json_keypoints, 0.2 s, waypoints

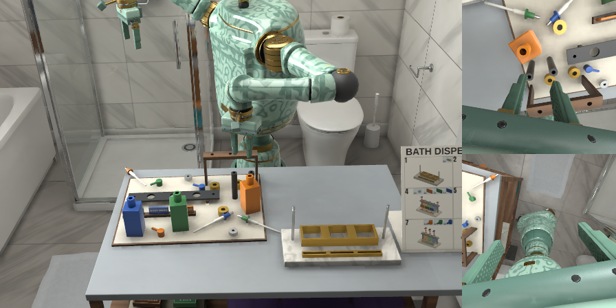R 443 -118 419, -1 0 -100, 0 -100 0, 110. L 305 423 199, 0 0 -100, 61 -79 0, 35. Base. Camera 945 1614 1032, -38 -76 -53, -88 47 -3
{"right": {"points": [443.6, -118.2, 538.6, 442.9, -53.2, 418.6, 443.0, -183.2, 418.6]}, "left": {"points": [305.3, 422.3, 319.4, 321.9, 400.6, 199.3, 288.0, 444.4, 199.4]}, "base": [0.0, 0.0, 0.000]}

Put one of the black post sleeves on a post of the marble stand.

{"right": {"points": [443.8, -118.3, 538.5, 443.1, -53.3, 418.5, 443.1, -183.3, 418.6]}, "left": {"points": [285.3, 417.5, 293.3, 305.0, 398.6, 173.2, 264.9, 436.7, 173.4]}, "base": [0.1, -0.1, 0.000]}
